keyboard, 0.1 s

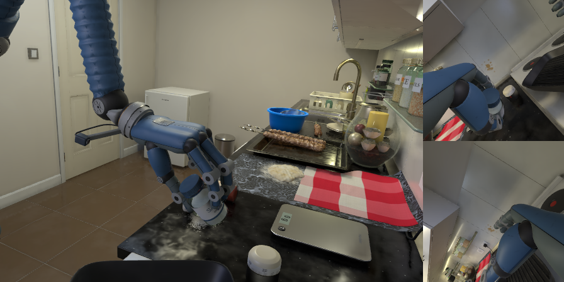R -132 186 202, 49 -7 87, 87 -2 -49, 154, tips 26 -17 196, 37 167 199, 7 168 200, -22 168 194. L 5 305 586, 49 86 -12, -76 50 42, 50, tips 27 -37 198, 42 -112 200, 11 -114 199, -19 -69 90. Camera 401, 2 28 96, 100 -8 0

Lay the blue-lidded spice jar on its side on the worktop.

L> a3 f1 w1 i2 e3 l2 x15
